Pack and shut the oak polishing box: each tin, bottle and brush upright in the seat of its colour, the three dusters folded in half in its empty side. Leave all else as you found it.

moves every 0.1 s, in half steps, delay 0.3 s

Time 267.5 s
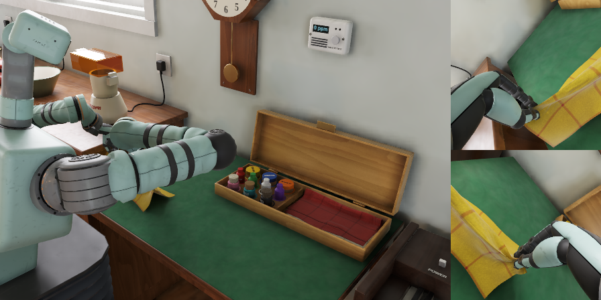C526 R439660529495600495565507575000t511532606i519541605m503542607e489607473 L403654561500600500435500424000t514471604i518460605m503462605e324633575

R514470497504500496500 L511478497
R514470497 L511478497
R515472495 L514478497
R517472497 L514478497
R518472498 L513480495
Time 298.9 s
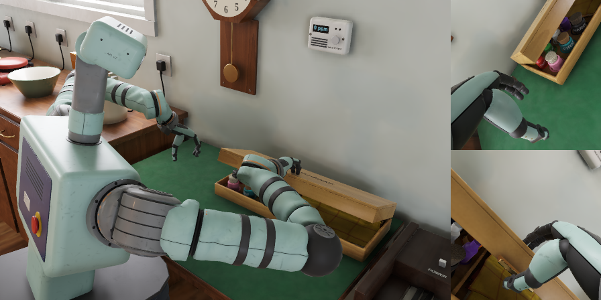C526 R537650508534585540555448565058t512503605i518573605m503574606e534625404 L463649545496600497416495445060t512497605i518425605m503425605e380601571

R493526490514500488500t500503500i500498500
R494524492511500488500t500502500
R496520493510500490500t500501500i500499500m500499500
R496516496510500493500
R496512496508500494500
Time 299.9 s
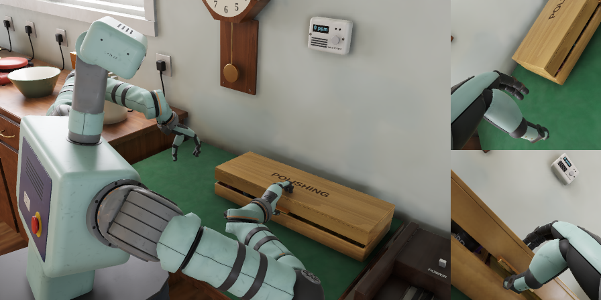C526 R534663504549565558542424550057t512503604i518572605m503572605e527643396 L463649545496600497416495445060t512497605i518425605m503425605e380601571

Ri500499500
hold
R497498497501500499500
R497500497
R497502497501500499500
R497502497503500497500
R500502497
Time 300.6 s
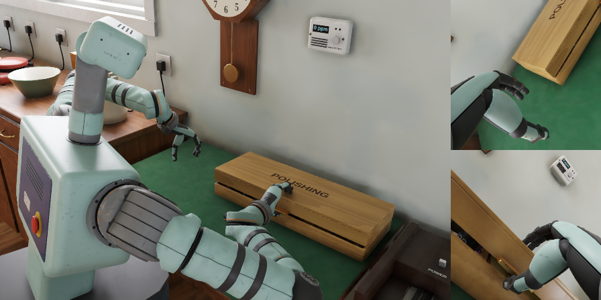C526 R533664504550563559541423548057t512503604i518572605m503572605e526644396 L463649545496600497416495445060t512497605i518425605m503425605e380601571

R500500497501500499500
R499500499501500499500e503496503
R499500499501500499500
R500500497501500499500
R498500496501500499500
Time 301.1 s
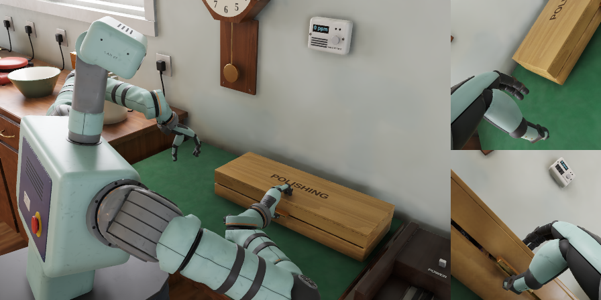C526 R533665504551561560539421547057t512503604i518572605m503572605e526646396 L463649545496600497416495445060t512497605i518425605m503425605e380601571

R499500499504500498500
R499500499
R497500497501500499500
R499500499
R499502499501500499500
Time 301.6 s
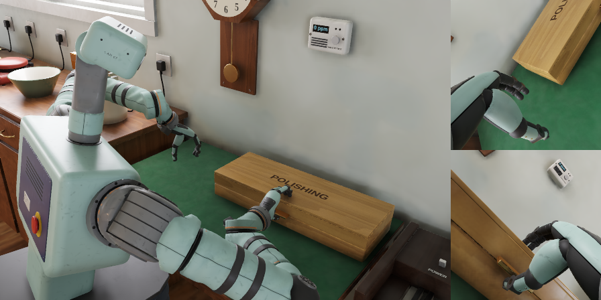C526 R533666504552559562538419545057t512502604i518572605m503572605e525646396 L463649545496600497416495445060t512497605i518425605m503425605e380601571

hold
hold
R500500497t501501500
Rm500499500
Ri500499500m500499500
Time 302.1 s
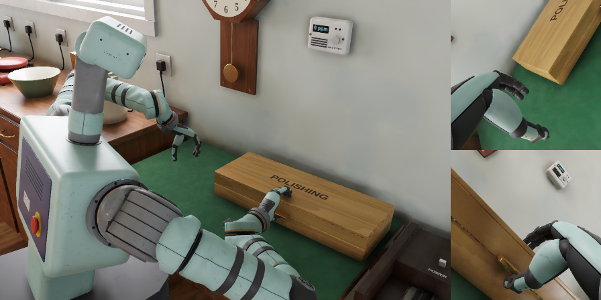C526 R533666503552558562537418544057t512504604i518573605m503573605e525647396 L463649545496600497416495445060t512497605i518425605m503425605e380601571

hold
R499496499500500500500t500499500i499500500m500501500
R499494499i500501500
R498494496t500494500i500507500m500507500
R496494493t500498500i500502500m500502500
R491494489t500494500i500506500m500507500
R487494485t500498500i500501500m500502500
R488494486t500494500i500506500m500506500
R490494488t500498500i500502500m500501500
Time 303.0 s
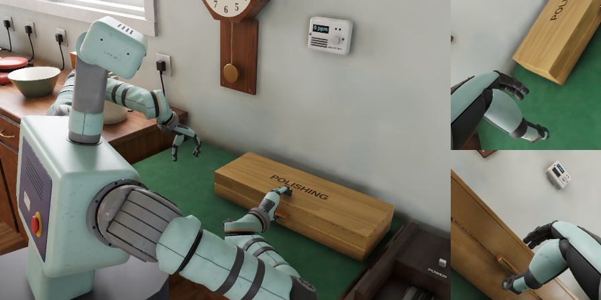C526 R533666503552558562537419544064t513501604i518578605m503578605e525647395 L463649545496600497416495445060t512497605i518425605m503425605e380601571

R484496482t500496500i500504500m500504500
R478494474m500502500e500498483
R476486467t500497500i500503500m500503500
R479480464m500502500
R486480468493502507500
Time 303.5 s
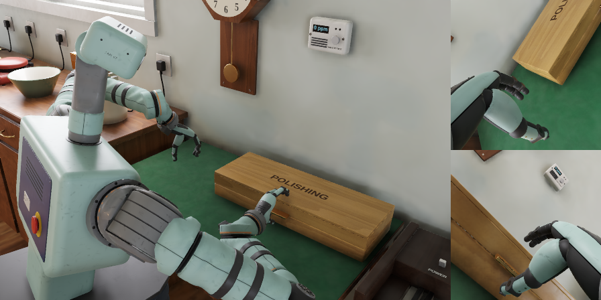C526 R529665499552558562537419544074t513496604i518582605m503582605e524648392 L463649545496600497416495445060t512497605i518425605m503425605e380601571

R494476475488504513500
R496472475483504515500
R496466469482506516500e514470488
R496462466482506516500e515466490
R496460466484504517500
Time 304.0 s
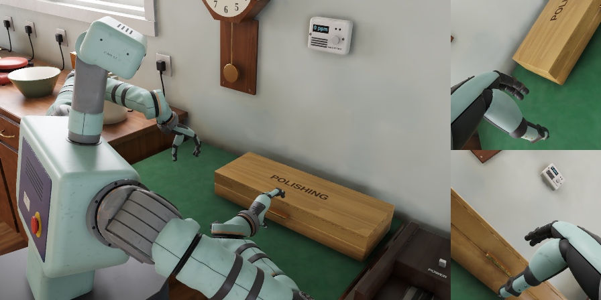C526 R525661491550564559542423548080t512493604i518586605m503585605e524646385 L463649545496600497416495445060t512497605i518425605m503425605e380601571

R496462466484506517500
R498464468483506515500
R496472475486504512500e501498496
R486474492490498507500e466574512
R487476496492498506500e406664538
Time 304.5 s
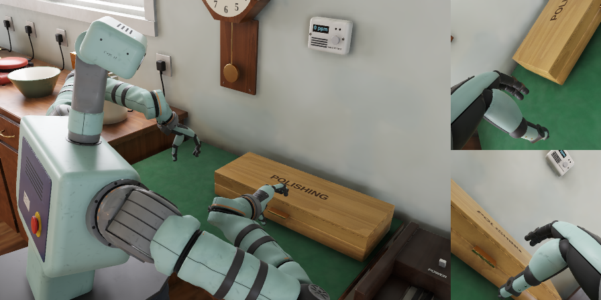C526 R524652481541579545555439557080t512493604i518585605m503585605e528637382 L463649545496600497416495445060t512497605i518425605m503425605e380601571

R501478487495502506500e349696569
R509490479496506504500e310674604
R507502481494508503500e329614605
R503504489e410544558
Re475510515
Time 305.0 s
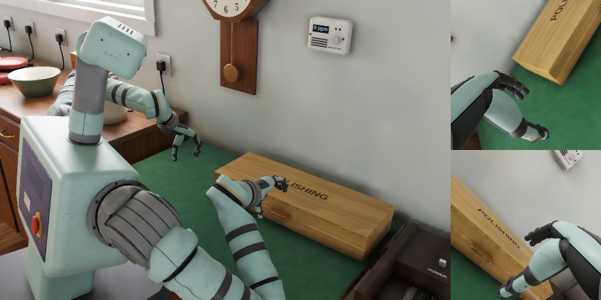C526 R523646478534587536560450563080t512493604i518585605m503585605e510664389 L463649545496600497416495445060t512497605i518425605m503425605e380601571

hold
hold
R499488499501500499500e490496507 L499490499
R496472499e472484515 L497474497e498486496
R494456497e464466515 L496456496501500499500e497470494
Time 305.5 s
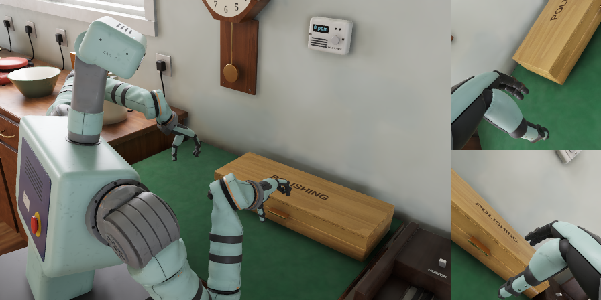C526 R524647475534588533563453562080t512493604i518585605m503585605e487678402 L463649545496600497416495445060t512497605i518425605m503425605e380601571

R496446496501500499500e462454517 L496446496e497458492
R498442496e467452524 L498442496e497454492
R501452499e474454516 L501450499e498460493
R500462500e477456503 L501460499e498466493
R501462499e480456501 L501462499e498468493
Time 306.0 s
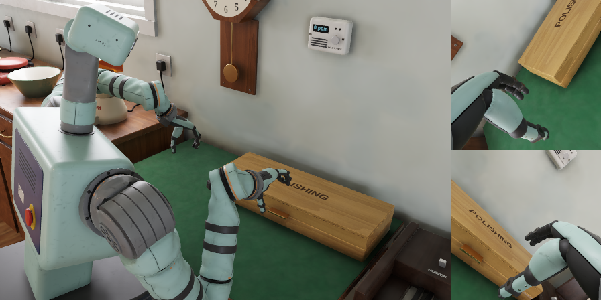C526 R523638475535587534562451561080t512493604i518585605m503585605e480672407 L463641545497600497416496445060t512497605i518425605m503425605e378594570

R500460497e479454502 L500460497e498466493
R500460497e477454503 L499460499e498464493
R499464499e476456505 L500462497e498466493
R499476499499500501500e474460498 L501474499e500474494
R501490499e477476501 L501490499499500501500e501486496
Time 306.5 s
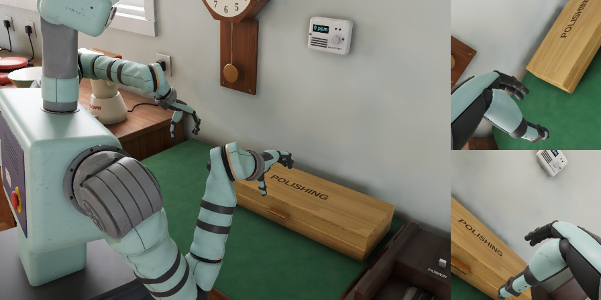C526 R524626475535587534562451561080t512493604i518585605m503585605e474659409 L463629545496600497416496445060t512497605i518425605m503425605e378583568

Re486492503
hold
hold
hold
hold
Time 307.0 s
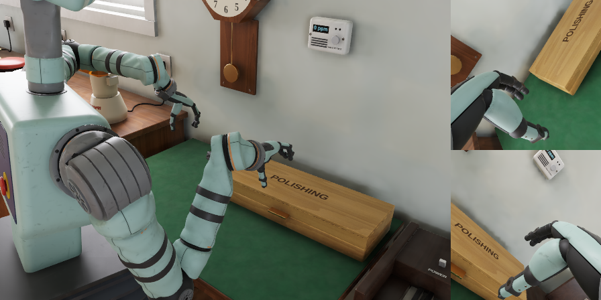C526 R524622475534588533562452562080t512493604i518585605m503585605e467651409 L463624545496600497416495445060t512497605i518425605m503425605e378577566

hold
hold
hold
hold
hold
